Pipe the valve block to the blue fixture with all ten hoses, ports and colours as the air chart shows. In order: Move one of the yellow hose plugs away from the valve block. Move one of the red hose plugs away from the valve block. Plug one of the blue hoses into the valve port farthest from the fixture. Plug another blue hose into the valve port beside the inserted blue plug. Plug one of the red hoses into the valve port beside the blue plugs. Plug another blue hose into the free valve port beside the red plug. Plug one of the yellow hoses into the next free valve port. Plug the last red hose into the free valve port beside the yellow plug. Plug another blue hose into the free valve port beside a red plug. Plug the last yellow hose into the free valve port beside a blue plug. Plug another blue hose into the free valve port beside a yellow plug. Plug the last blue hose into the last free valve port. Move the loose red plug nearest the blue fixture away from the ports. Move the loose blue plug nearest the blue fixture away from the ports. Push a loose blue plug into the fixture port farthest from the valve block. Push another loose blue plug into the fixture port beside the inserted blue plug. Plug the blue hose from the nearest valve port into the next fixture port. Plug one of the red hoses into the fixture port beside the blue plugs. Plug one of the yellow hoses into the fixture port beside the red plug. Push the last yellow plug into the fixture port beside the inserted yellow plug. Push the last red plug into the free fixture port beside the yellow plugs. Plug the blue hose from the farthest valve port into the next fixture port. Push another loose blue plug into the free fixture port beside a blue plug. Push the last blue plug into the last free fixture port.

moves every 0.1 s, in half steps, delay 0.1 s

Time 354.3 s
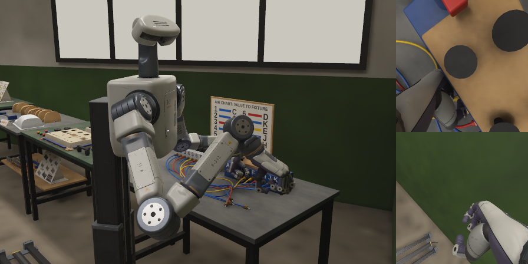C513 R554605492500600500598500481016t517525606i517569608m506544574r490541566l478540560e475609464 L565676717561562451548422460001t514464605i519442608m506454563r490458556l478458551e477614688

L493500496501502498500
Lt506476483i506525480r500499499
hold
hold
L507498506504496509500
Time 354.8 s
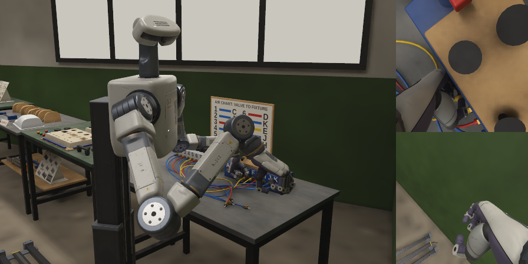C513 R554605493500600500598500481016t517525606i517569608m506544574r490541566l478540560e475609464 L564676716561562451546422459001t515464605i519442608m506454563r490457556l478458551e475614688

L514496510506494516500
L508498509511500512500
L502500507513506504500t505481489i505521486
L501500504t502493497i502508496
L501500504504502499500t500501500i500499500
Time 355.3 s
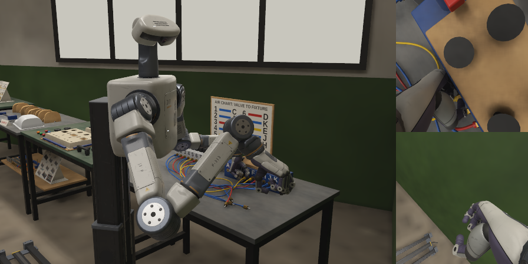C513 R554605492500600500598500481016t517525606i517569608m506544574r490541566l478540560e475609464 L565676717556570456552428454001t514464605i518442608m506454563r490457556l478458551e477613689

Lt500504501i500497500
Lt500505501i499496499
Lt502510500i499491499m500501505r500501504l500502504
Lt503510500i499493499m500502507l500501503
Lt503507500m500502507r500502507l501502506
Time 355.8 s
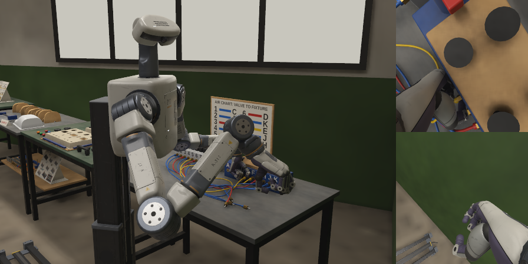C513 R554605493500600500598500481016t517525606i517569608m506544574r490541566l478540560e475609464 L565676717556571457552429452010t514470606i518437608m506455564r490458556l478459551e477613689

Lt502500501m500500506r500501504l500500503
L492498491m500500504l500500503
L485500485t500497500m500500503r500500502l500500502
L487500488m500500502r500500502
L495500496r500500502
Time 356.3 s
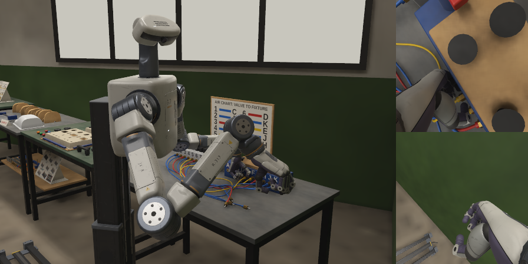C513 R554605493500600500598500481016t517525606i517569608m506544574r490541566l478540560e475609464 L563676716556571457552429452016t517475607i517432607m506456573r490459563l478460557e474614689

Lr500500502l501500501
hold
hold
Ll500501501
L502500501493500494500
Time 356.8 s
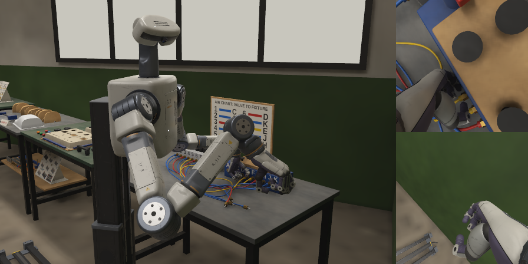C513 R554605493500600500598500481016t517525606i517569608m506544574r490541566l478540560e475609464 L563676715556570457552429452015t517474606i517432607m506456574r490459566l479460559e474614688

L505500504482500482500
L507500506480500482500t501495500i501505500
hold
L501500502499500498500
L500500500t500498500i500505500
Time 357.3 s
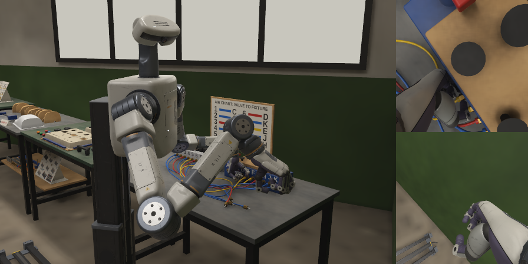C513 R554605493500600500598500481016t517525606i517569608m506544574r490541566l478540560e475609464 L564676716562560450545420460009t518470606i518436608m506456574r490460566l479461560e474615687

Li500505500
Lt499504500
Li501505500
Li501505500
Li500502500
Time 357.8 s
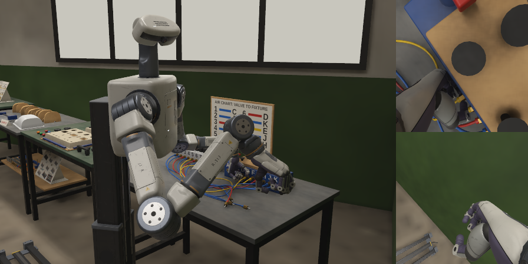C513 R554605493500600500598500481016t517525606i517569608m506544574r490541566l478540560e475609464 L564676716562560450544420460008t517472606i519442608m506456574r490460566l479461560e474615687

Lt501489496i501508495m500500499r500500499l500499499
Lt503478490i504516488m500500497r500500497l501500497
Lt504472484i506522481l501500497
Lm500500497r500500497l501499497
Lt504473483i506525480m500500497r500500497l501499497
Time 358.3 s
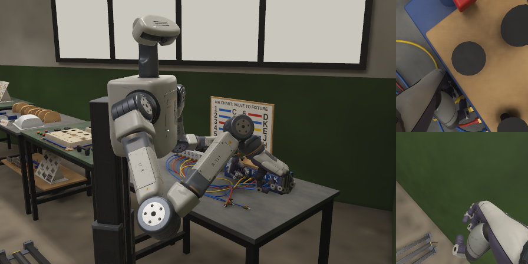C513 R554605493500600500598500481016t517525606i517569608m506544574r490541566l478540560e475609464 L564676716563560450544420460003t517467606i519444608m506456571r490460563l479461557e474615687

Lm500500497
Lm500500497r500500497l500500498
Li506526478m500500497r500499497l500500498
hold
Lt504476483m500500497r500499498l500499498
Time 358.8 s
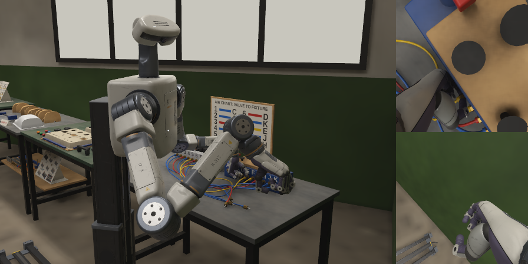C513 R554605493500600500598500481016t517525606i517569608m506544574r490541566l478540560e475609464 L564675716563560450544420459002t517466606i519443609m507456567r490459559l479460553e474615687

L503502503498498501500
L507500506495496505500m500500497r500499498
L510498509494494507500
L513498512493494504500i506527477m500499498l500499499
L515498513509494519500
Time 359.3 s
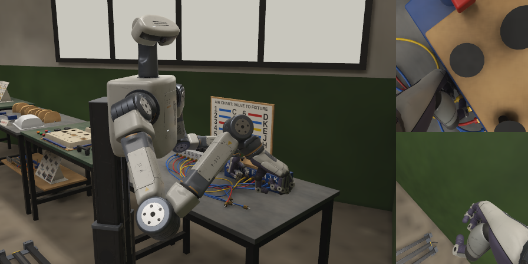C513 R553605492500600500598500481016t517525606i517569608m506544574r490541566l478540560e475609464 L564675716562560450548420463001t516465606i519442609m507456563r490458556l479459552e476614688

L518498511540494549500
L517496513533494538500
L515498515482496484500
L512496516474498474500t507477484i506526478r499499499
L512496516520502516500
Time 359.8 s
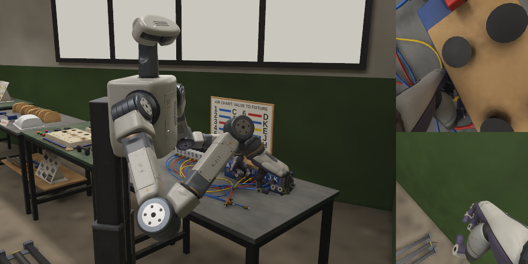C513 R554605492500600500598500481016t517525606i517569608m506544574r490541566l478540560e475609464 L565676717556569455559428463000t513464605i519442608m507455562r490458556l478458551e481612690

L513498514531504523500e524478517
L513500514489504480500
L511500513466504457500
L510500515479502471500
hold
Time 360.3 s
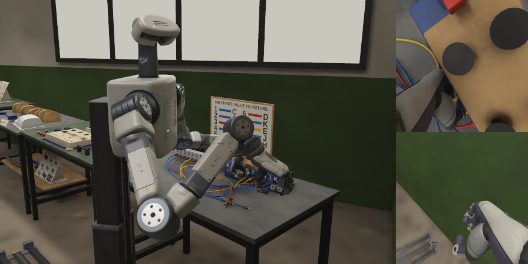C513 R553605492500600500598500481016t517525606i517569608m506544574r490541566l478540560e475609464 L565676717560564452552423463000t512464605i519442608m507455562r490457556l478458551e479612690

hold
hold
L513498512503500503500
L514496510525498530500
L514494508539494546500
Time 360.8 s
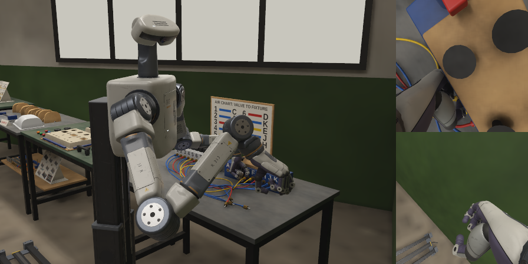C513 R553605492500600500598500481016t517525606i517569608m506544574r490541566l478540560e475609464 L565676717559566454555425462000t512463604i519442608m507455562r490457556l478458551e479612690

L512496510504496509500
L511496513466500465500
L508496515496506486500
L508498515540510526500
L511500513517508505500
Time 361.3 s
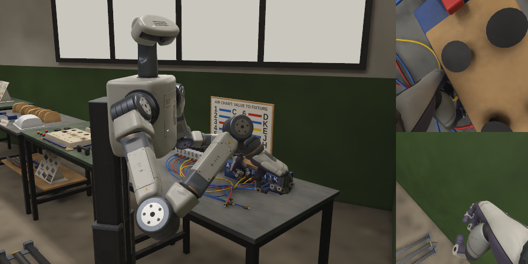C513 R553605492500600500598500480016t517525606i517569608m506544574r490541566l478540560e475609464 L565676717552575459561434456000t512463605i519442608m507455562r490457556l478458551e481611690

L511504513473506463500
L508502515470504460500
L508500515487500482500
hold
hold
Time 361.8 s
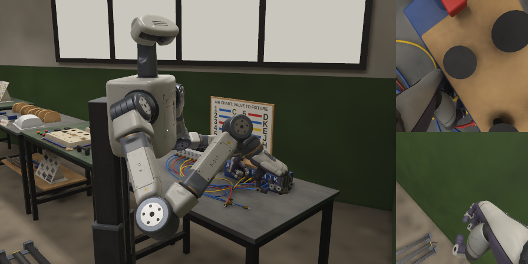C513 R553605492500600500598500481016t517525606i517569608m506544574r490541566l478540560e475609464 L565676717561562451549422462000t512463604i519442608m507455562r490457556l478458551e478613690

L505500505501502496500
L498500501503504497500
L495500496503504497500
L493500496501504496500
L493500496
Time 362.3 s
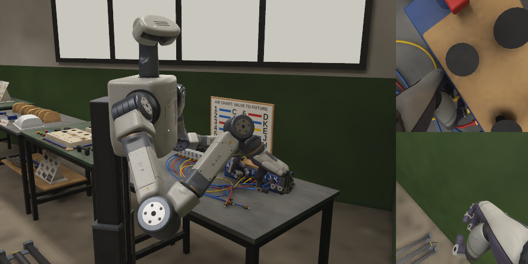C513 R554605493500600500598500481016t517525606i517569608m506544574r490541566l478540560e475609464 L565676717561562451547422459000t514464605i519442608m507455562r490457556l478458551e475613689

hold
hold
hold
L507498506504496509500
L512496510508494517500
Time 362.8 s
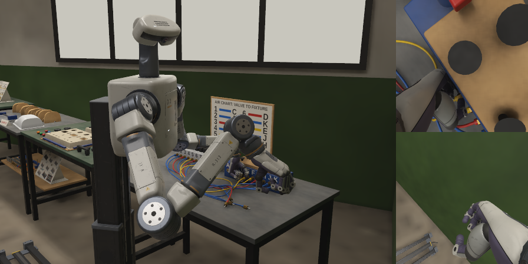C513 R554605493500600500598500481016t517525606i517569608m506544574r490541566l478540560e475609464 L564676716561562451547422459000t515464605i519442608m507455562r490457556l478458551e474613689

L508498509511498512500
L503500505513506504500t505482489i504521486
L501500504t502494497i501508496
Lt500501500i500499500
Lt500503500i500497500
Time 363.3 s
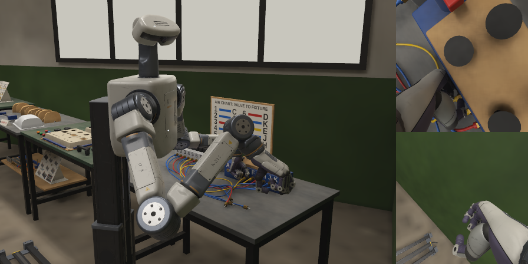C513 R554605493500600500598500481016t517525606i517569608m506544574r490541566l478540560e475609464 L565676717556570456552429453001t514464605i518441609m507455562r490457556l478458551e476612690

Lt500505499i500496499
Lt502510501i499491499m500501505r500502504l500502504
Lt503511501i499492499m500501506r500501503l500501503
Lt504507502i499496500m500499507r500502507l501502506
Lt502500501m500500506r500501504l501500503
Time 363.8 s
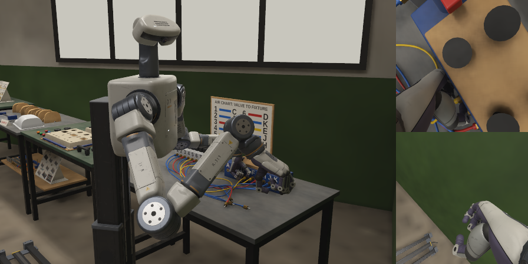C513 R554605493500600500598500481016t517525606i517569608m506544574r490541566l478540560e475609464 L565676717556570456552429453017t515476606i517432608m507456567r490459559l478459554e477612690

L492498491m500500505l500500503
L485500485m500501504r500500502l500500502
L486502490r500500502
L495500496r500500502
Lr500500502l501500501
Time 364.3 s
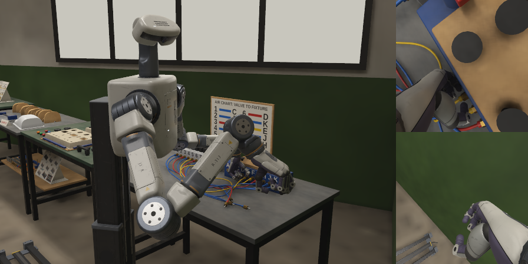C513 R554605493500600500598500481016t517525606i517569608m506544574r490541566l478540560e475609464 L563676715556570456552429453015t517474607i517432608m507456574r490460564l478460558e474613690

Lr500500502
hold
Ll500501501
L502500501494500492500
L507500504479500478500
L505502505476500476500t501495500i501505500
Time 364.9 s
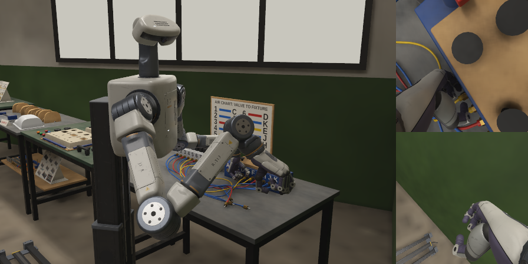C513 R554605493500600500598500481016t517525606i517569608m506544574r490541566l478540560e475609464 L563676715559566453549425455015t517474607i517432608m507456574r490460566l478461560e473613689

L503500505487500486500
Li501505500
Li500505500
Lt500499500i500505500
Lt500502500i501505500
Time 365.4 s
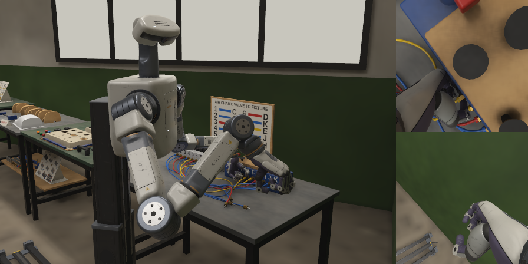C513 R554605493500600500598500481016t517525606i517569608m506544574r490541566l478540560e475609464 L564675716564556448542417462007t518469607i518439608m507456574r490460566l478461560e473614688

Lt500504500i501505500
Lt500496497i501505497
Lt502483492i503514491m500500498r500500498l501499498
Lt503474485i505520483m500500497r500500497
Lt504474484i506522481m500500497l501500497
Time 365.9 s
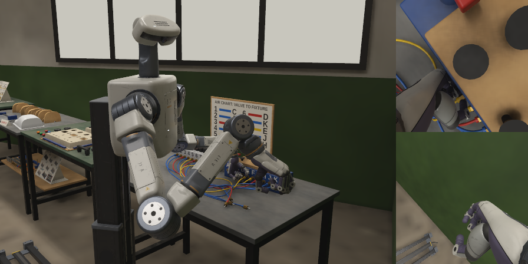C513 R554605493500600500598500481016t517525606i517569608m506544574r490541566l478540560e475609464 L564676716564556448542417462003t518468605i519444607m507456573r490460565l479461559e473614688

Lt503474484i506524481m500500497r500500497l501500497
Lm500500497r500500497
Lm500500497l500500498
Li506525480m500500497r500500497l500500498
L501500502499498502500
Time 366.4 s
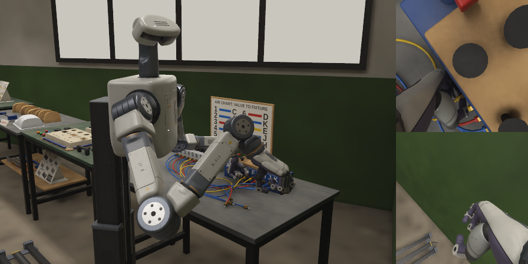C513 R554605493500600500598500481016t517525606i517569608m506544574r490541566l478540560e475609464 L564675716564556448542417462001t517465605i518443608m507456568r490460561l479460555e473614688

L507500506498496508500m500500497r500499497l500499498
L510498509497494510500
L511496512495494509500i506526479m500500497r500499498l500499498
L513496512512494522500
L516498509542494549500
